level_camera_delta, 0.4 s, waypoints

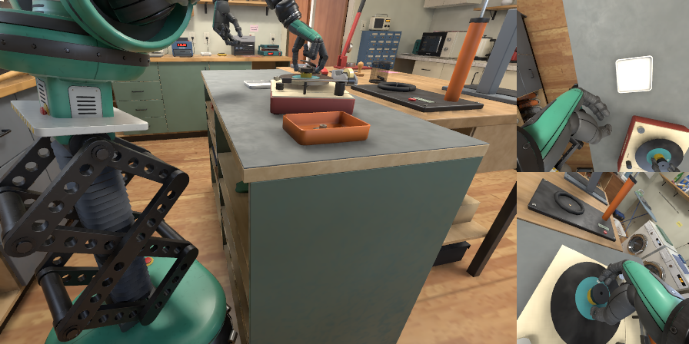R 160 88 892, 0 100 0, 96 0 -27, 52, tips 15 12 124, 24 79 126, 6 80 126, -10 41 59, -22 40 54. L -77 6 1096, 60 57 -56, 42 -82 -39, 14, tips 15 -32 125, 24 -61 125, 6 -61 125, -10 -40 66, -21 -39 60. Base. Camera 1057, 1 47 88, 100 -1 0

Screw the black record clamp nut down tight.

R499501500501397501499t500502500i500501500m500501500r500501504l500500503 L500500500t499501500i500500500m500500500r500500499l500500500 B500500500
